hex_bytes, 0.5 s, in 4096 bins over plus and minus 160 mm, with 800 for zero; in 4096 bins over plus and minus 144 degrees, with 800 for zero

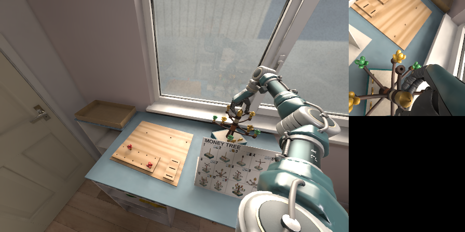R 396 431 550, 33 94 -12, -89 35 30, 35, tips 15 22 124, 24 72 125, 6 72 125, -10 40 66, -22 39 60. Base. Head -30 40. Camera 1619, 0 64 76, 100 0 0

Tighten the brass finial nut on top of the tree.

7E28108037FF81D844E578339DD73F7DD7247C77F47267A48018067DE8058007ED800800800800800
